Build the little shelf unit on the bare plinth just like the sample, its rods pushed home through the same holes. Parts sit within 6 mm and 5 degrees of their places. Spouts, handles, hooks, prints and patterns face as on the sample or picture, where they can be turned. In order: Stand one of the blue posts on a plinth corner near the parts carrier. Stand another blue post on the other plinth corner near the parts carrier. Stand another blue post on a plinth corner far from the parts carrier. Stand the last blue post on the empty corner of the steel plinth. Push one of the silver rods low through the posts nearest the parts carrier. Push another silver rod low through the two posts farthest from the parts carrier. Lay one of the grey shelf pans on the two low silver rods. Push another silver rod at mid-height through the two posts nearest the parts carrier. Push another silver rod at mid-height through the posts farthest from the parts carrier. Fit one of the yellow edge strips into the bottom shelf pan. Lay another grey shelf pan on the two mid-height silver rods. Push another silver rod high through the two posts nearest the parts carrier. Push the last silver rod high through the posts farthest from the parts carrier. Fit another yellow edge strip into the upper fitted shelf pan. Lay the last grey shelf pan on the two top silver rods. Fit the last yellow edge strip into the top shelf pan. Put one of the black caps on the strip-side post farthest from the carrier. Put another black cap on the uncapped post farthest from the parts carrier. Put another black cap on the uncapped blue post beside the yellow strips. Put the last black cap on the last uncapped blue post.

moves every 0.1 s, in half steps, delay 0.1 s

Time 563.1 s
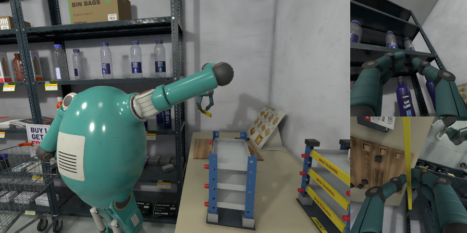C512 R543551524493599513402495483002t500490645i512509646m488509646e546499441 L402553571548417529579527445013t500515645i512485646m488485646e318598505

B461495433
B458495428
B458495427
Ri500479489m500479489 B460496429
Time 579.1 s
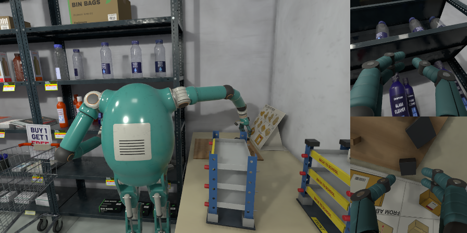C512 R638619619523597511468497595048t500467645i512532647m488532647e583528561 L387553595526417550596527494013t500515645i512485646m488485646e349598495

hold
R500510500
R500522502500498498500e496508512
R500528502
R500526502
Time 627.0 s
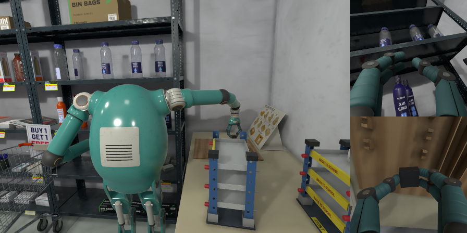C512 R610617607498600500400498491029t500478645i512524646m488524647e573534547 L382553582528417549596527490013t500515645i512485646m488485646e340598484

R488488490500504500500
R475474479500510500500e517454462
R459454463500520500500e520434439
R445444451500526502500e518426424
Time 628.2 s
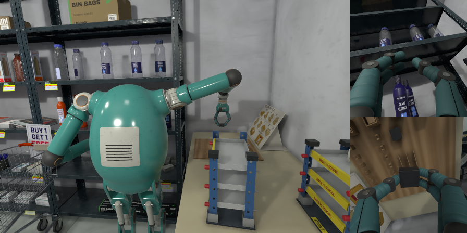C512 R578582578498600502409498542028t500478645i512524646m488524647e575503504 L382553582528417549596527490013t500515645i512485646m488485646e340598484

R435430444498530504500
R435430444498530504500
R435432446498530502500
R435432446500530502500e476492441
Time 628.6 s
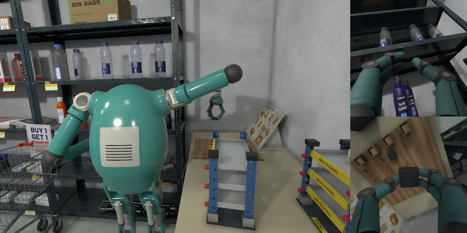C512 R564567565498600502421497562029t500478645i512524646m488524647e570499489 L382553582528417549596527490013t500515645i512485646m488485646e340598484

R439434448500530502500e479498445
R443438449498528502500
R455452461498520502500
R469468477500512502500
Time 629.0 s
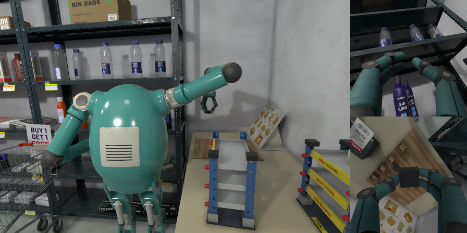C512 R552554554498600503435497576029t500478645i512524646m488524647e566498479 L382553582528417549596527490013t500515645i512485646m488485646e340598484

R486484490500506502500
hold
hold
hold
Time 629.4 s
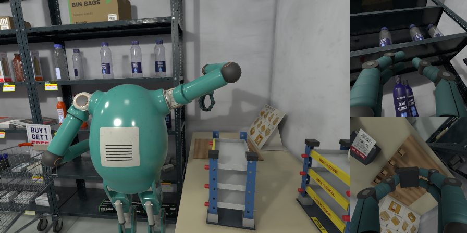C512 R550552553498600503437496578029t500478645i512524646m488524647e565498477 L382553582528417549596527490013t500515645i512485646m488485646e340598484

R500500500 B500500499
B497502493
B493504481
B488508467
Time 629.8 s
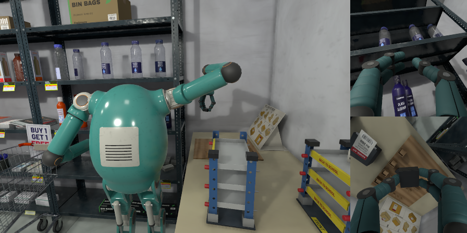C512 R551552549497600503439496579029t500478645i512524646m488524647e564498473 L383553583530417548595527487013t500515645i512485646m488485646e338598485

B483511454
B479514444
B476515436
B474517430
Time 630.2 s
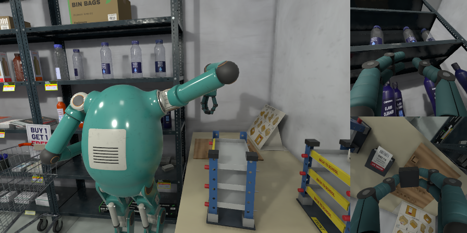C512 R549552522498600503453496588029t500478645i512524646m488524647e550498445 L390553582537417542592527472013t500515645i512485646m488485646e330598494

B473518427
B473519425
B474518427
B475517431
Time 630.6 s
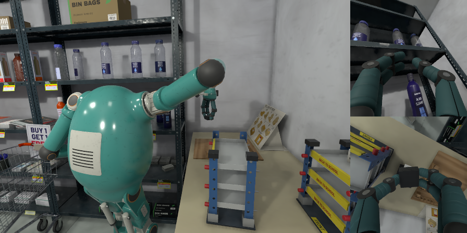C512 R541552487499600504473496596029t500478645i512524646m488524647e524498412 L398553581545417533584527453013t500515645i512485646m488485646e320598508

B477515439
B481512449
R502500502498500500500 B485509460
B490507472
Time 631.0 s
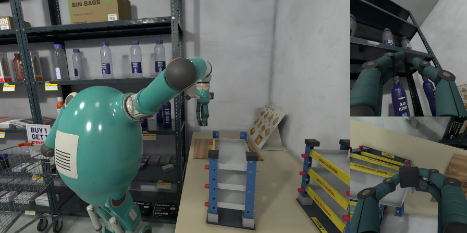C512 R529552463500600504489496599029t500478645i512524646m488524647e502498391 L404553578550417525575527440013t500515645i512485646m488485646e316598519

B495503486
hold
hold
hold
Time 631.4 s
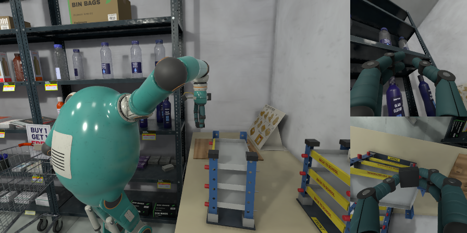C512 R528552460500600503491497600029t500478645i512524646m488524647e498498389 L405553578551417524574527438013t500515645i512485646m488485646e315598521

hold
hold
hold
Rt500525490
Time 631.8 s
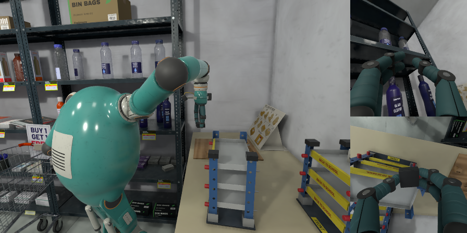C512 R528552460500600503491497600029t500478645i512524646m488524647e499498389 L405553578551417524574527438013t500515645i512485646m488485646e315598521

hold
hold
R514498504500504500500
R532498507500510500500
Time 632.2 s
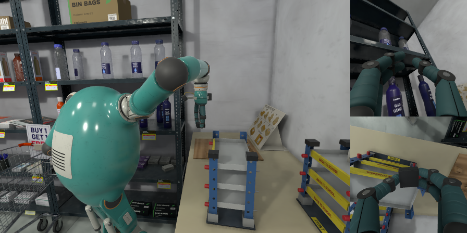C512 R529552460500600503493497600029t500477645i512523646m488523646e499498389 L405553578551417524574527438013t500515645i512485646m488485646e315598521

R554498513500518500500
R570496516500522498500
R583496520500526498500
R585498520500528498500
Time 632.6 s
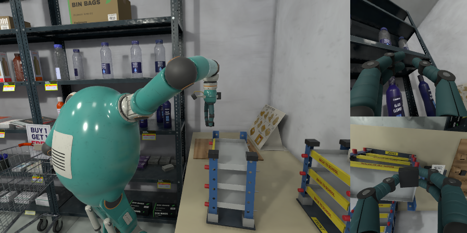C512 R543551463500600503508497600029t500477645i512523646m488523646e508498395 L405553578551417524574527438013t500515645i512485646m488485646e315598521

R572510518500526498500
R550522517500520498500
R520528511500510498500
R498526506
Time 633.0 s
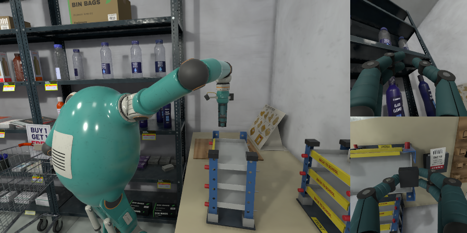C512 R555555467501600503523497597029t500477645i512523646m488523646e515499400 L405553578551417524574527438013t500515645i512485646m488485646e315598521

R494516502
hold
hold
hold
R484504506492500494500
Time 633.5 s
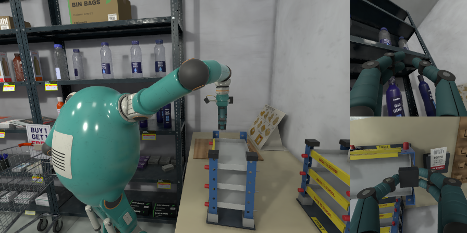C512 R554557467502600503523496597029t500477645i512523646m488523646e515499400 L405553578551417524574527438013t500515645i512485646m488485646e315598521

R470506513484500488500
R466510517478500489500
R466512517478500489500
R480514510486500492500
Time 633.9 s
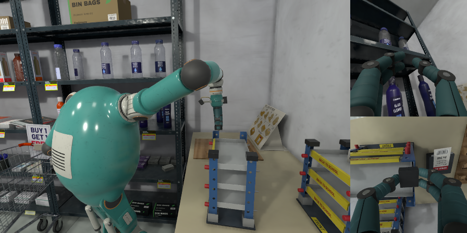C512 R548559470509599491523507597029t500477645i512523646m488523646e520500404 L405553578551417524574527438013t500515645i512485646m488485646e315598521

R492512502
R500510496
R504506494
R506502492502500502500
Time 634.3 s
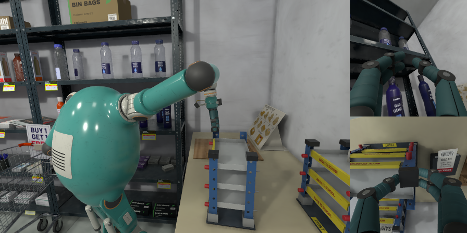C512 R546561470512598487523510597029t500477645i512523646m488523646e520500405 L405553578551417524574527438013t500515645i512485646m488485646e315598521

R506500492508500504500
R506504490518500510500
R506506492524500515500
R504510496520500511500
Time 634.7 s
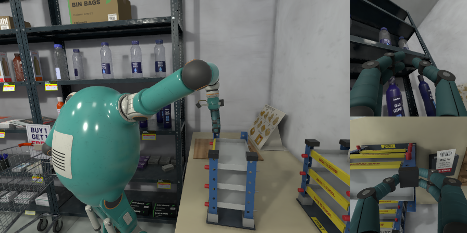C512 R547562469507600496523502597029t500477645i512523646m488523646e515498401 L405553578551417524574527438013t500515645i512485646m488485646e315598521

R500514500510498506500
R498514500504498504500
R500510500
hold
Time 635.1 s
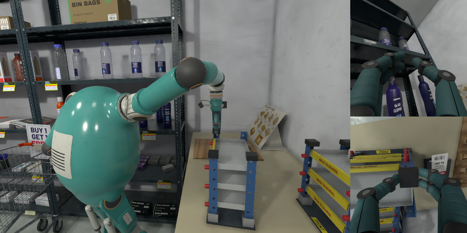C512 R548563469502600504522496597028t500477645i512523646m488523646e513498399 L405553578551417524574527438013t500515645i512485646m488485646e315598521

hold
R498518502
R498528502
R496534502
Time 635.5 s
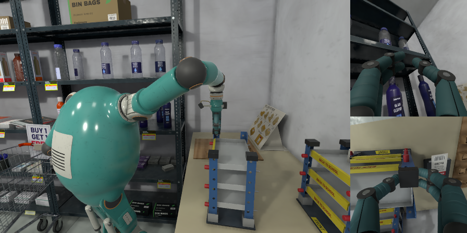C512 R548564469502600504522496597028t500477645i512523646m488523646e513498399 L405553578551417524574527438013t500515645i512485646m488485646e315598521

R496534502
R498528502498500502500t500528488i500480494m500480493
hold
hold
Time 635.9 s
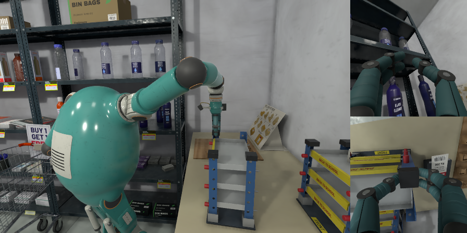C512 R547565469503600504522496597028t500478645i512523645m488523646e514498400 L405553578551417524574527438013t500515645i512485646m488485646e315598521

hold
R498514500t500521492i500484496m500484495
R498502500t500507498i500494499m500494499e502508498
R500500500t500499500i500501500m500501500
Rt500498500i500502500m500502500
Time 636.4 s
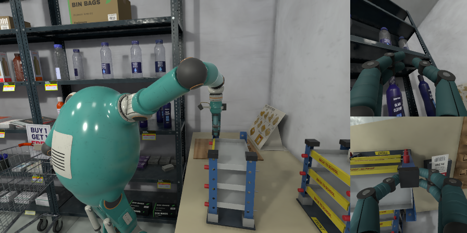C512 R547565469502600503522496597030t500477645i512524646m488524646e514499400 L405553578551417524574527438013t500515645i512485646m488485646e315598521

Rt500497500i500503500m500503500
R498500500t500497500i500504500m500504500
R500486500t500492500i500507500m500506500
R500468502500502500500i500505500
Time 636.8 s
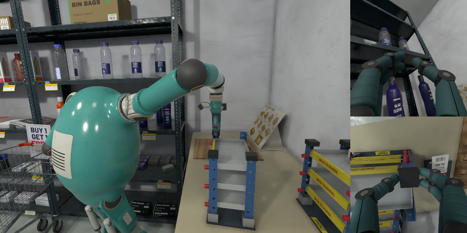C512 R547565469502600503522497597037t500473645i512528646m488528646e514499400 L405552578551417524574527438013t500515645i512485646m488485646e315598521

R494446508500504498500
R486430516502506498500
R471430533500512500500
R457438549500518500500
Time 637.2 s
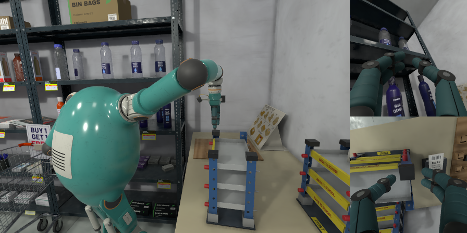C512 R545552472503600504526495596047t500467645i512532646m488532646e515499401 L405552578551417524574527438013t500515645i512485646m488485646e315598521

R449446559500522500500
R448446561500522502500
R449450559500522502500
R455456553500520502500
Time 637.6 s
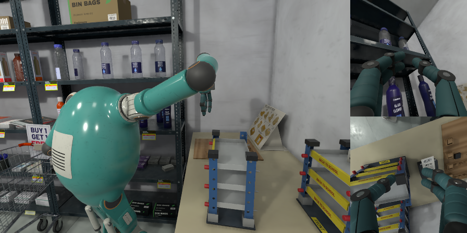C512 R534540484503600504541495591048t500467645i512532646m488532646e526502412 L405553578551417524574527438013t500515645i512485646m488485646e315598521

R467466541500516500500
R479478527500510500500
R488490512
hold
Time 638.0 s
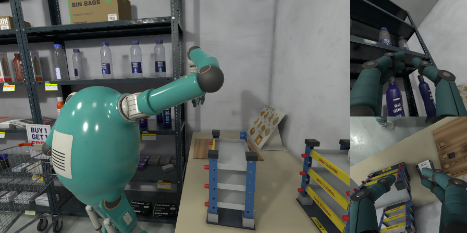C512 R528533491504600503549495587048t500467645i512532646m488532646e531503420 L405553578551417524574527438013t500515645i512485646m488485646e315598521

hold
hold
hold
B501500500
B509496500
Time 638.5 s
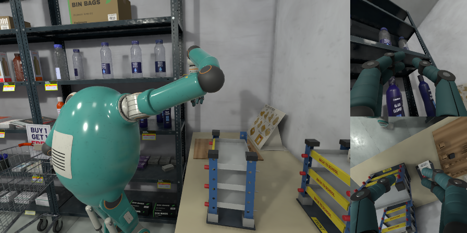C512 R527533492504600503550495587048t500467645i512532646m488532646e532503421 L405553578551417524574527438013t500515645i512485646m488485646e315598521

B522490500
B532485500
R512506506498500502500 B534485499
B526489499
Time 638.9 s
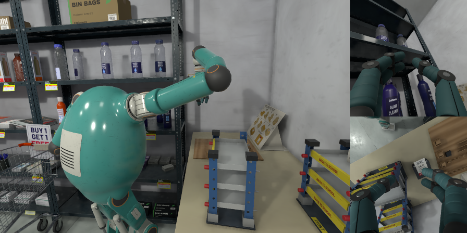C512 R539533498503600503550496587048t500467645i512532646m488532646e543503427 L417553584551418524573527438013t500515645i512485646m488485646e326598527

B512495500
hold
hold
hold
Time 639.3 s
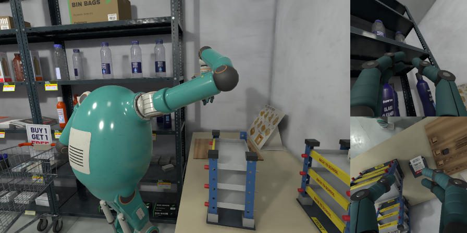C512 R541533499504600503550496587048t500467645i512532646m488532646e546503428 L419552585550417524574527438013t500515645i512485646m488485646e329598528

hold
hold
hold
R500500502
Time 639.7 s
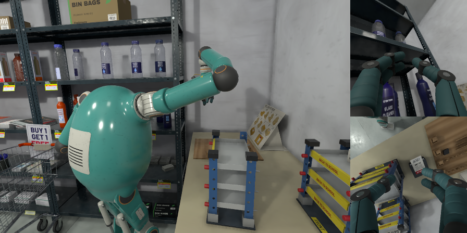C512 R541533499503600503550496587048t500467645i512532646m488532646e546503428 L419553586551417524574527438013t500515645i512485646m488485646e329598528

R510500516500504500500
R525500533500510500500
R539500557500516500500
R552500575500520500500
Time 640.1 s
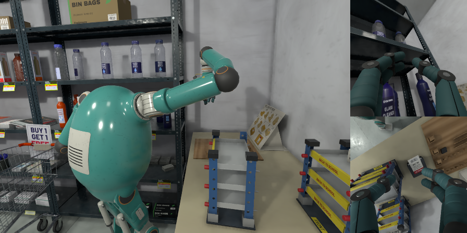C512 R546533506503600503556496583048t500467645i512532646m488532646e550505436 L419553585551417524574527438013t500515645i512485646m488485646e329598528

R560502587500522500500e526502587
R562502588500524500500e514486582
R562498588500524500500e506478582
R562500590502524500500e500474582
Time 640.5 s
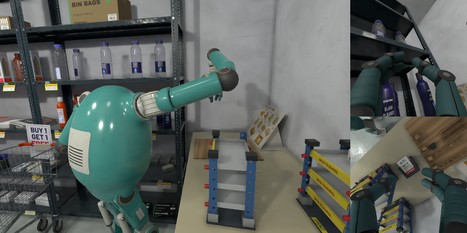C512 R559533525502600501569497572048t500467645i512532646m488532646e554504455 L419553585551417524574527438013t500515645i512485646m488485646e329598528

R564500590502524498500e496478588
R566500590502524498500e494492598
R564504590500526498500e487496604
R560514587500526498500e481502605
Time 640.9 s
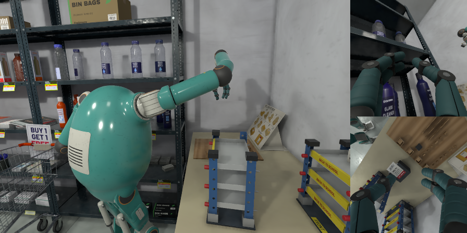C512 R572533545502600501581498558048t500467645i512532646m488532646e552501476 L419553586551417524574527438013t500515645i512485646m488485646e329598528

R552542575502528498500
R541572555502530498500
R527594529502530498500
R512604512502526498500
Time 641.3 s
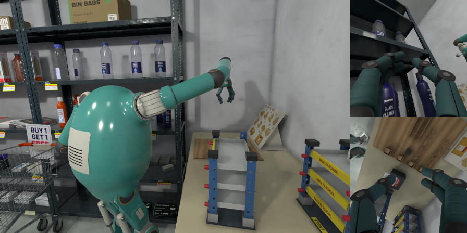C512 R580547557503600500592497539048t500467645i512532646m488532646e550508490 L419553586551417524574527438013t500515645i512485646m488485646e329598528

R504608502502524500500
R502610500500524500500e514544484
R502608500500524500500e512544490
R500608502502522500500e510554492
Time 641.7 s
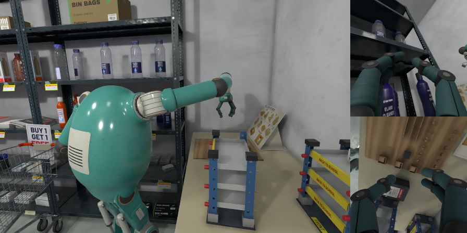C512 R581571558503600500598497521048t500467645i512532646m488532646e553518487 L419553586551417524574527438013t500515645i512485646m488485646e329598528

R500610502502522500500e506556496
R502608500500524500500e502550500
R502610500500524500500
R502608500500524500500
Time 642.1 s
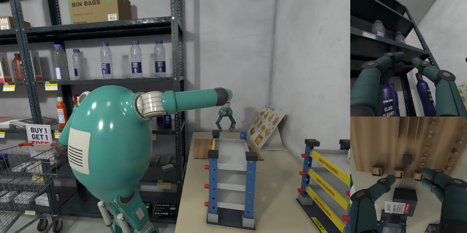C512 R581595558503600499600497504048t500467645i512532646m488532646e554530488 L419553586551417524573527438013t500515645i512485646m488485646e329598528

R502602502502522500500
R502596500502520500500
R502574500500516500500
R500548500500510500500
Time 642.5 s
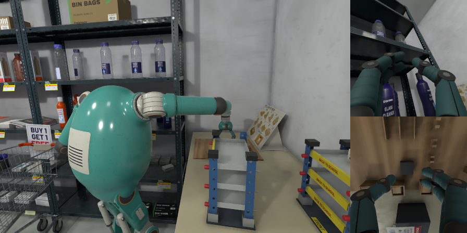C512 R582615558502600499599498489048t500467645i512532646m488532646e553540490 L419553586551417524574527438013t500515645i512485646m488485646e329598528

R500524500
hold
hold
R498512498
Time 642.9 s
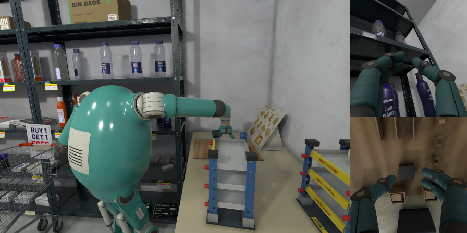C512 R582618558502600500599497487048t500467645i512532646m488532646e552542491 L419553585551417524574527438013t500515645i512485646m488485646e329598528

R496524496
R496530496
R498528498
R498526498
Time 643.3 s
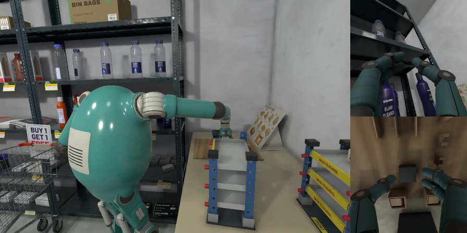C512 R581624557502600500599498487048t500467645i512532646m488532646e552545491 L419553586551417524574527438013t500515645i512485646m488485646e329598528

R498522500e496504506
R500514500
hold
hold
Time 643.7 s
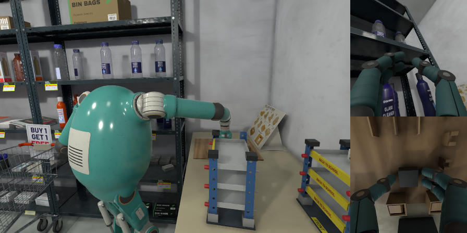C512 R581627557502600500599498487048t500467645i512532646m488532646e551546491 L419553586551417524574527438013t500515645i512485646m488485646e329598528

hold
Rt500504500i500497500m500496500
Ri500496500
Rt500504500m500496500
Rt500504500i500496500m500496500
Rt500504500i500496500m500496500
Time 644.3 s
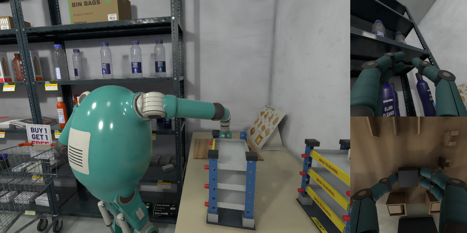C512 R581627557502600500599498487040t500471645i512528646m488528646e551546491 L419553586551417524574527438013t500515645i512485646m488485646e329598528

Rt500504500m500496500
Rt500504500i500496500m500496500
Rt500504500m500496500
Rt500499500i500496500m500501500
Rt500505498m500497499
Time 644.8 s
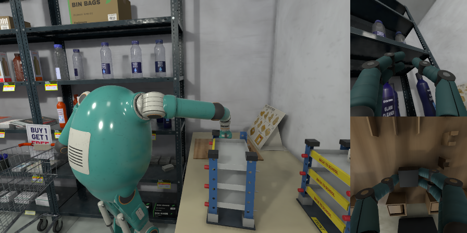C512 R581627557502600500599497487032t500475645i512525646m488524646e551546491 L419553586551417524574527438013t500515645i512485646m488485646e329598528

Rt500516495i500489497m500489497
Rt500526489i500483494m500481494
Rt500526489i500480493m500479493
Rt500526489i500479493m500478493
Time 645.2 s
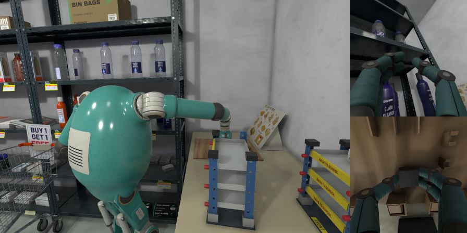C512 R581627557502600500599497487029t500477645i512524646m488524646e551546491 L419553586551417524574527438013t500515645i512485646m488485646e329598528

hold
hold
R500490500
R500478500
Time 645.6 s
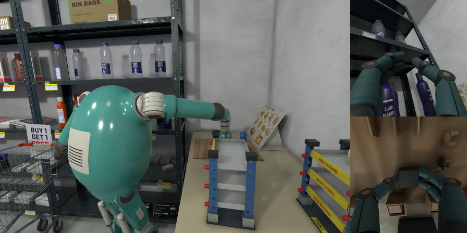C512 R581627557502600500599498487029t500477644i512523646m488523646e551546491 L419553586551417524574527438013t500515645i512485646m488485646e329598528

R500464502
R498460500
R500464500
R500476500
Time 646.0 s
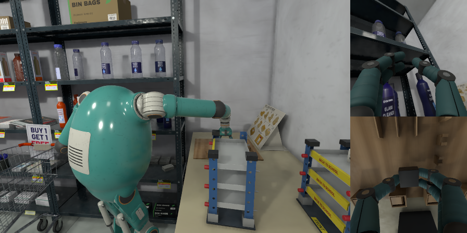C512 R581619557503600500599497487029t500477644i512523646m488523646e553542489 L419553586551417524574527438013t500515645i512485646m488485646e329598528

R500488500
R500496500
hold
hold
R496484490
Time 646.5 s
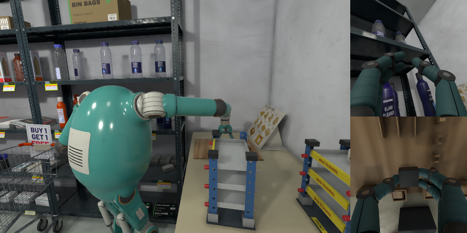C512 R581617557503600500599497487029t500477644i512523646m488523646e553541489 L419553586551417524574527438013t500515645i512485646m488485646e329598528

R491468478500502500500
R487446462
R483430450
R481418444500502500500
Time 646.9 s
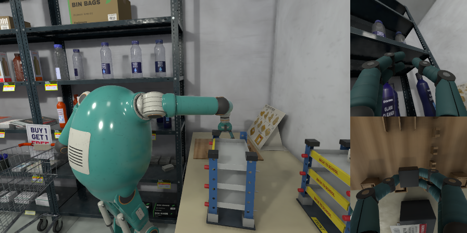C512 R579608551503600500599497486029t500477644i512523646m488523646e556534478 L419553586551417524574527438013t500515645i512485646m488485646e329598528

R478416441e510444432
R478414441498502502500e504444432
R480414440e500448434
R480416440500502500500
